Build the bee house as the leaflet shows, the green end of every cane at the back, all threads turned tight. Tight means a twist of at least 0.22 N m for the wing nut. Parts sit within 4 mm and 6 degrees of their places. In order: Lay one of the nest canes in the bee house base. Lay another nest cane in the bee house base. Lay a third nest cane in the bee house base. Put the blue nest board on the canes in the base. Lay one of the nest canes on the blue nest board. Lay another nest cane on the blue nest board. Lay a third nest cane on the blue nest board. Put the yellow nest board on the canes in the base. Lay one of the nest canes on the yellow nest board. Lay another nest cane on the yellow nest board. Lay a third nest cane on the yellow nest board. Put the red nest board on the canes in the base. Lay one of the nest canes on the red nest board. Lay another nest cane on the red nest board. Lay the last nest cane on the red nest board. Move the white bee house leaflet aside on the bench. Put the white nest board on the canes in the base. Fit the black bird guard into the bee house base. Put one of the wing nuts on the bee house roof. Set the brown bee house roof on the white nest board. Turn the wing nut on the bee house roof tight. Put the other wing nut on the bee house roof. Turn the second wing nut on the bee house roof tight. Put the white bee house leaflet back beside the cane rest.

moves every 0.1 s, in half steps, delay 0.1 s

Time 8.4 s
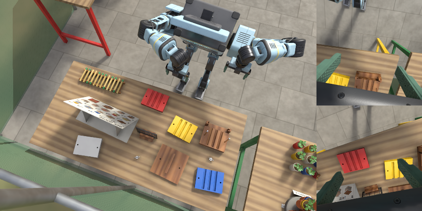C570 R523804406500600500591500458110e478770467 L609805409500600501591500458110e681766429

hold
R500494500e499504495 L500494500
R502480501e495508488 L502482501e500480507
R501466503e496502484 L501468503e501464510
R501454503497500501500e501490487 L499454502497500501500e500452512
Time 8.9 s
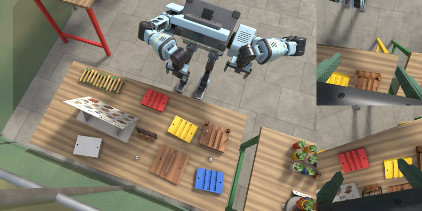C570 R523800407500600500591499458110e478771465 L609802409500600501591500458110e681765430

R502444501e508480491 L499444502e499448513
R502450501e508474493 L502450501e500450512
R500456500e508470498 L502456501e500450512
R500460500e507470500 L500460500e500452512
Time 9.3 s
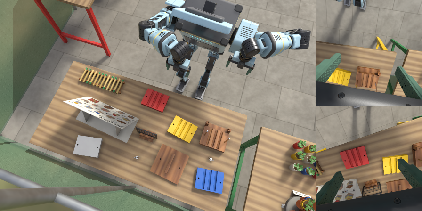C570 R523787407500600498591499458110e480765463 L609790410500600499591500458110e681751433

R500462500e509470501 L499462502e501454510
R500460500499500502500e509468501 L500460500e501452510
R500460500e510468503 L500458500e500448512
R501466498500500500500e510470503 L499466497e498448511
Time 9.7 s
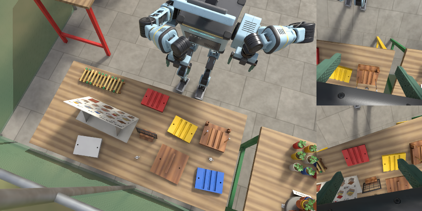C570 R523778407499600498591500458110e482758464 L609780410500600499591500458110e681740436

R498482496503500499500e510478503 L498480496e498452508
R498500496e504494500 L497496494503500499500e497470501
R498508496503500499500e502504497
Re500510496
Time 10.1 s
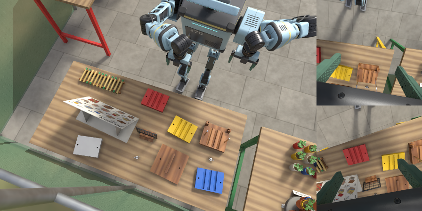C570 R523777407500600500591500458110e483755464 L609779409501600501591500458110e680733436

hold
hold
hold
hold
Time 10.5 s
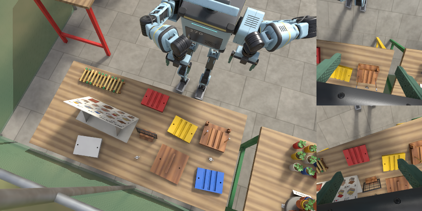C570 R523777407500600500591500458110e483756463 L609778409501600501591500458110e680733436

L505500496499496502500
L513500494499490502500
L520502489499486502500
L527504485498480503500e521510512
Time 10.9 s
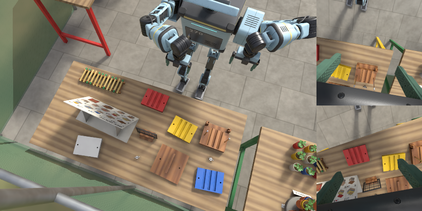C570 R523777407500600500591500458110e483756463 L611779408499600500593501464110e682735436

L532506481497476505500e528512516
L538506478497470505500e530520515
L543510477499466506500e533526514
L549516475500464507500e538532515
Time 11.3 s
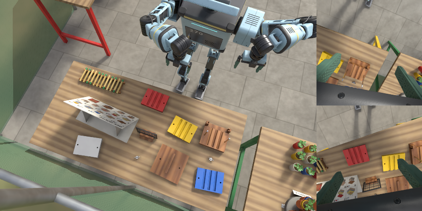C570 R523777407500600500591500458110e483756463 L619781403495600498599504486110e689739440

L552518474499460509500e541536517
L552526477502458508500e540544514
L552532477504456509500e540550511
L548540477506456510500e540554511
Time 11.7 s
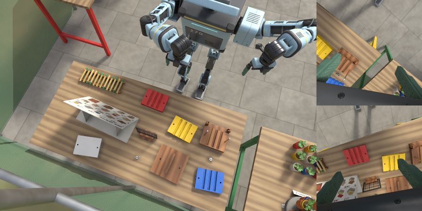C570 R523777407500600500591500458110e483756463 L631787398489599498598511518110e698749443

L544546479507456511500e536558509
L538552482509456512500e532566505
L529556482510456510500
L517562482513458510500
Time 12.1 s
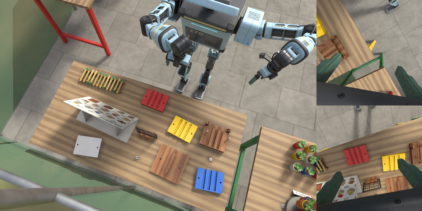C570 R523777407500600500591500458110e483756463 L639796394482598499587517547110e704760444

L506568485513460510500
L493570489514464508500e508576482
L480568491517468507500e498576471
L470568492515470506500e493570468
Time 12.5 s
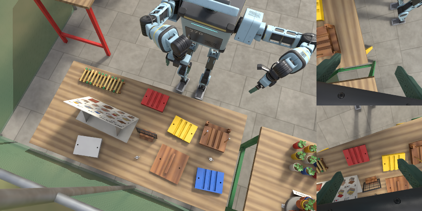C570 R523777407500600500591500458110e483756463 L639812391475597503568515571110e707776441

L460564493514472503500e486566464
L449558496514476503500e478562462
L441556498513480501500e471554458
L436554503513482498500e464548454
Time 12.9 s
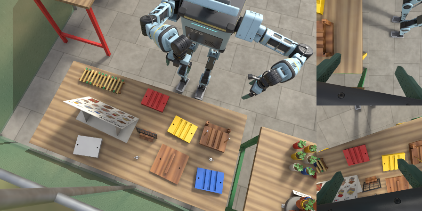C570 R523776407500600500591500458110e483756463 L629825390471595509552508585110e704791433

L434542503509486496500e461540455
L432538507507488495500e457532455
L433530508504488493500e456522456
L437528510502490492500e455516458
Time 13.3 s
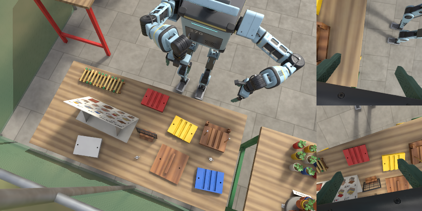C570 R523777407500600500591500458110e483756463 L612836391474596512541500591110e692801420

L439522509500492493500e456510461
L444520509500494493500e456504463
L450516511500494493500e457502466
L456512509497494494500e461498471
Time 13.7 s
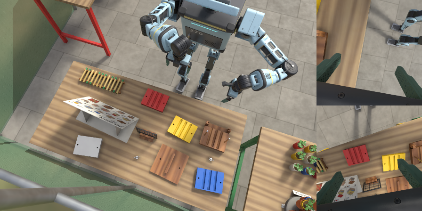C570 R523777407500600500591500458110e483756463 L601840393479597511537498593110e685803414

L463512509495496493500e464496475
L468508507495496493500e469494478
L474506506496496495500e473492482
L481504505498498496500e480494486
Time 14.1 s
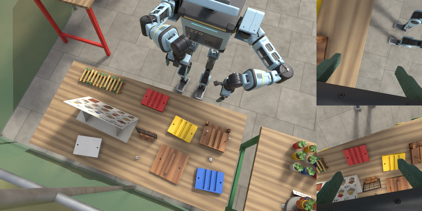C570 R523777407500600500591500458110e483756463 L592843395484599506533499594110e675802407

L486502504498500496500e484494491
L491504504e490498494
L495500501498498499500
hold
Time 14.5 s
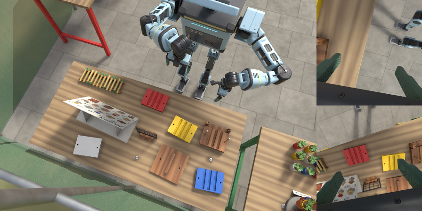C570 R523777407500600500591500458110e483756463 L590843396486599505533500595110e673801406

hold
hold
hold
L492504498502490501460
L481508494501478503460
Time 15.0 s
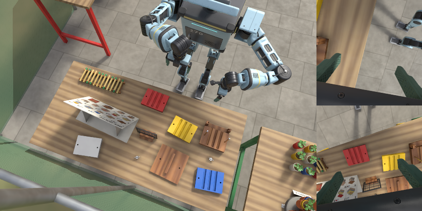C570 R523777407500600500591500458110e483756463 L590843396486599505532500595110e673801405

L468514488500460504460
L458520485500442504460
L447524484501430505460
L442526481500424507460
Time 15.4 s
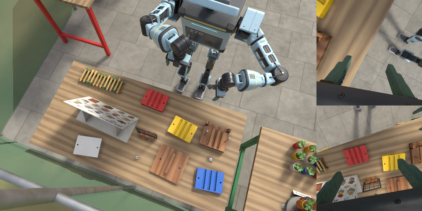C570 R523777407500600500591500458110e483756463 L583846394483599500503500600063e668803404

L440526480498422508471
L442526481497420505500
L442526481497420505500
L443526479496420507500e433520489
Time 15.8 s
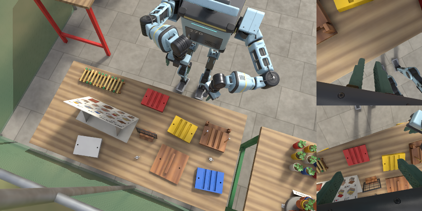C570 R523777407500600500591500458110e483756463 L569853389483598487440500580020e653810400

L445528480495420504500
L446528481494420503500
L446526481494420503500
L446526481495420501500
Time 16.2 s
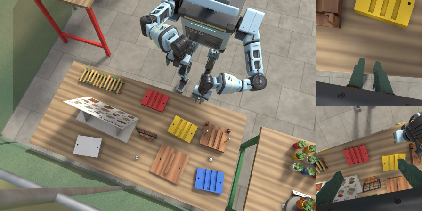C570 R523777407500600500591500458110e483756463 L558858385490596476408500538020e640814399

L447528484495420501500
L449528485493422500500
L452524487494428499500e409498517
L458520490496436500500e419484516
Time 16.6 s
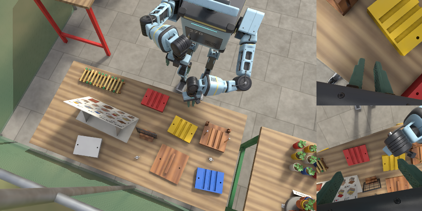C570 R523777407500600500591500458110e483756463 L545865381509595470404500472020e614818402

L470514492496452500500e441488515
L482512495498470499500
L492506498498486499500
hold
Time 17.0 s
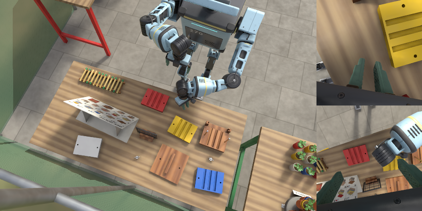C570 R523777407500600500591500458110e483756463 L540868379519594472417501444020e606817405

hold
hold
B501500498
B503501491
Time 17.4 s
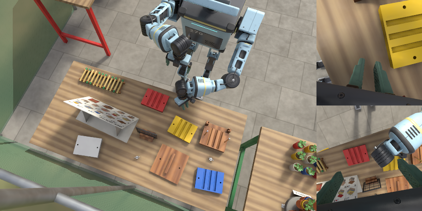C570 R523777407500600500591500458110e483756463 L539868379520594472418500443020e605817405

B506502481
B509503471
B512504462
B515506454
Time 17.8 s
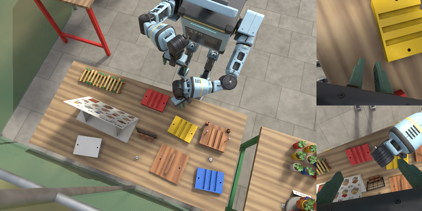C570 R517777407500600500588500453110e480756466 L532868379518594471415500448020e599817401

B517506446
B519506439
B521507433
B523507429
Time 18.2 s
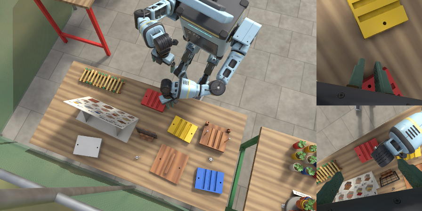C570 R500777411500600500580500440110e473756475 L510868381513594468407500462020e579817392

B524507425
B525508422
B525508421
B525508422
